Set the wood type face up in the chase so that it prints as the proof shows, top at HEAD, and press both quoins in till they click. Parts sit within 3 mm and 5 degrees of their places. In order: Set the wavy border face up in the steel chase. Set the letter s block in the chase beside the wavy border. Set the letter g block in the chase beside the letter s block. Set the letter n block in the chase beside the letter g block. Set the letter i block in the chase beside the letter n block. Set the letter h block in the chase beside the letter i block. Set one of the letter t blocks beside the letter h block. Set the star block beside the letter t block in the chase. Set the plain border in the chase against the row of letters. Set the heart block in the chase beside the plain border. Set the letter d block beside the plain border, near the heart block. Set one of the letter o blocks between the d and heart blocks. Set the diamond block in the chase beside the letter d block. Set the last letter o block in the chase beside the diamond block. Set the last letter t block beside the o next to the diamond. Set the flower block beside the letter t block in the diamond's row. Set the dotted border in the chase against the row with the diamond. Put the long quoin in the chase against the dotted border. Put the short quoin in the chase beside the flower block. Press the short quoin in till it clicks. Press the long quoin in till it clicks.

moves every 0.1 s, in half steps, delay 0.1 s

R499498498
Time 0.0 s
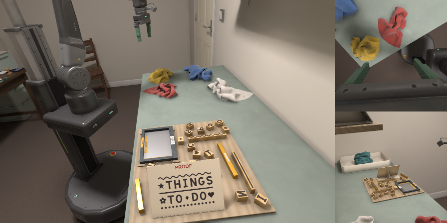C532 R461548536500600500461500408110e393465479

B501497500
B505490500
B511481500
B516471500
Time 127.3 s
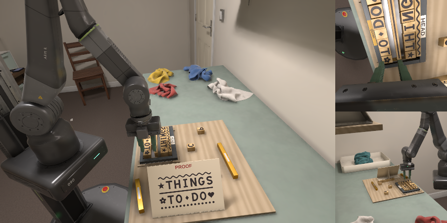C532 R473615373502600498600498498033e433473385

R576492457494578483500
R578498457492580483500
R577500455490580483500
R577500455486582483500
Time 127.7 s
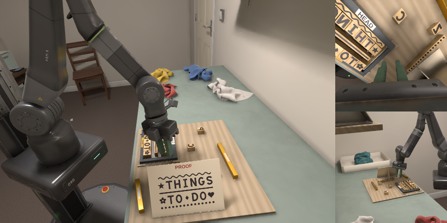C532 R491613363512599489578484439022e438475382

R575498455484582486500
R568500458483574490500
R558504461485564494500
R541510473489544495500
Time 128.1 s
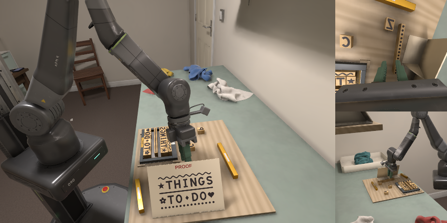C532 R506613354510596473536471411022e448482382

R524512483494522497500
R509506493498508498500
hold
hold
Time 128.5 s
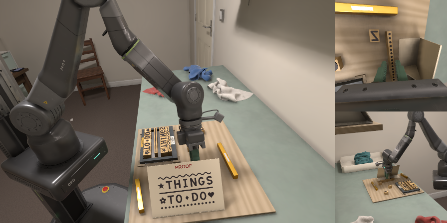C532 R512615350505594467515466407022e455487381

hold
R500508496
R499518492
R501530488
R501536488
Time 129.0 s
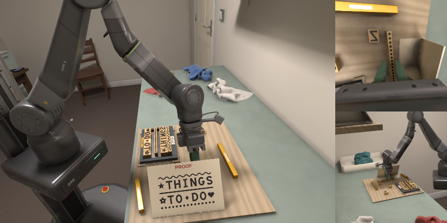C532 R512617349505594467515466407022e457488381

R499526490
hold
R496500498
hold
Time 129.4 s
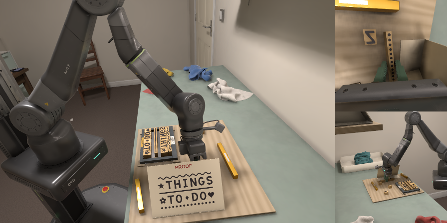C532 R513623347505594467515466407022e460492380

hold
R500498500500500500486
hold
hold
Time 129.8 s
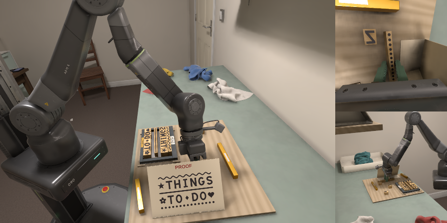C532 R513623347505594467515466407022e460492380

R498500498
hold
hold
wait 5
R498472498
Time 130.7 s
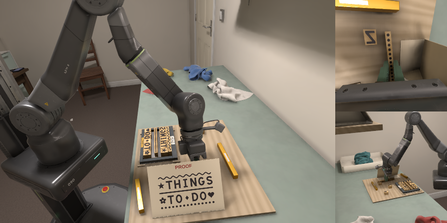C532 R513623347505594467515466407011e460492380

R492446503500504500500
R468442524504524500500
R443454545510548499500
R426474561514564498500
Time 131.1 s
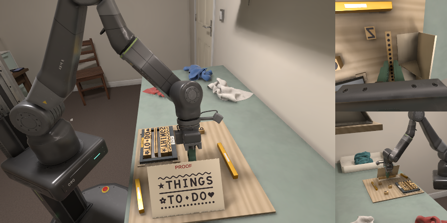C532 R508613351502595468502468405011e454486381

R419492568516572498500
R419500570518576496500
R419500570517578494500
R419500570515578492500
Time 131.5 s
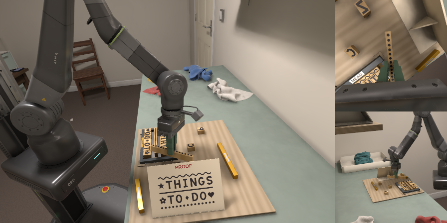C532 R491611365491598482451480415011e445480385

R419500570513578490500
R421500569511578489500
R425500567509576487500
R430504560506570485500
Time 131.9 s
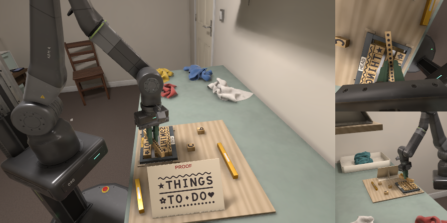C532 R475611381493600496410492456011e434474389

R439510551505560487500
R458516535503538494500
R478518519504516498500
R491512507502506498500
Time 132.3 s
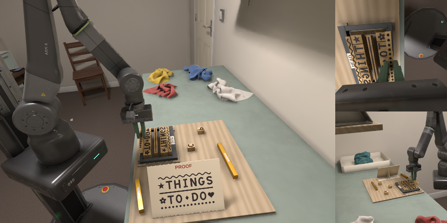C532 R464613390499600499400499491011e426471393

hold
hold
hold
R511488489500490500500
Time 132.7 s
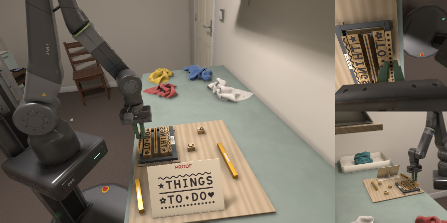C532 R463615391500600500400500493011e426471394

R524480479500476500500
R540482465500454500500
R555490451500432500500
R564496444498422500500
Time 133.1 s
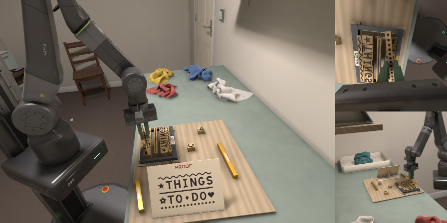C532 R468612387500600500404500474011e426471391

R566498442498418500500
R566500442498416500500
R566500442498414500500
R566500444498414500500
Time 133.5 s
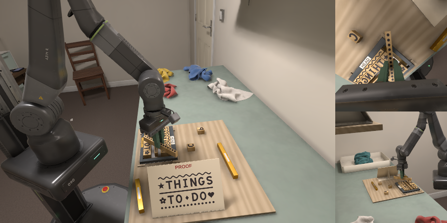C532 R483611374500600500437500423011e435474384

R566500444500416498500
R561504449500424498500
R551510456498436498500
R533516470498456500500
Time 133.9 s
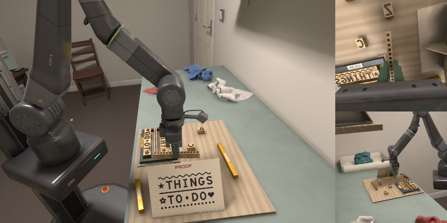C532 R498612362500600500494500400011e444479378

R516518484500478500500
R505510493
R500502498
hold
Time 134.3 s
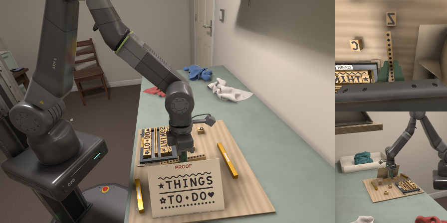C532 R503616358500600499516499401011e450483376

hold
R498506500
R498512500
R498518500
R498522500
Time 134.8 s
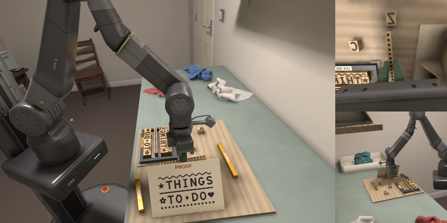C532 R503617358500600499515499401011e451484376

R498522500
R498518500
R496512500
R498508500500500500510
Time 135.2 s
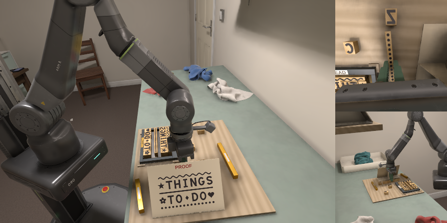C532 R503622358500600499515499401011e454486376

R498504500500500500507
hold
hold
hold
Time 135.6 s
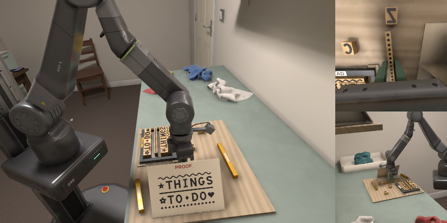C532 R503623358500600499515499401019e455487376

hold
hold
R498476500
R498458500500500500504
R498466500
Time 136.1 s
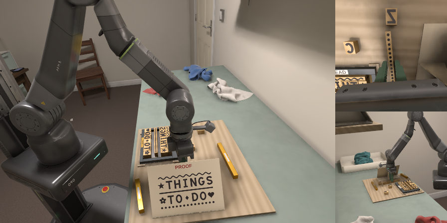C532 R503622358500600499515499401018e454486376

R498484498502500500500
hold
hold
hold
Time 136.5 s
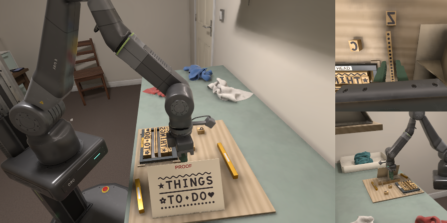C532 R503617358500600500515500401022e451484376

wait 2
R498508500
R498516500
R498522500
R498522500
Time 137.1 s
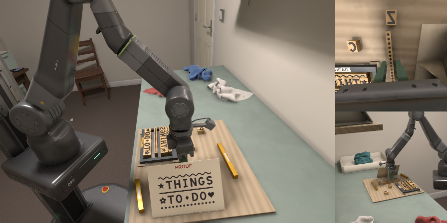C532 R503619358500600500515500401022e452485376

R498514500
hold
R498500500
R498500500500502500487
